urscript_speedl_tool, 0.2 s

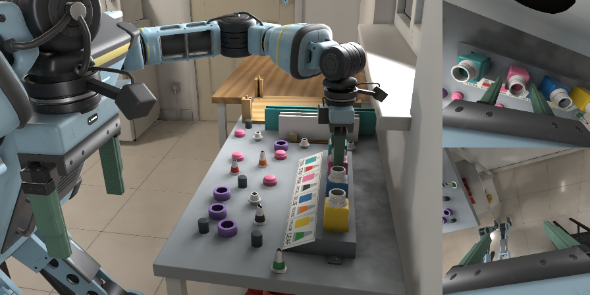R -155 245 398, 0 100 0, -23 0 -97, 110. L 236 422 877, 0 100 -1, -15 -1 -99, 55. Base. Camera 515, -2 41 91, 100 5 0

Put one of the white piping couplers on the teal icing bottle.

speedl(in_tool([0.000, 0.000, 0.000, 0.00, 0.00, 0.00]), a=5) # right
rq_move(0) # right
speedl(in_tool([-0.017, -0.061, -0.192, -0.02, -0.02, -0.93]), a=5) # left
rq_move(127) # left
set_base([0.000, 0.000, 0.00])
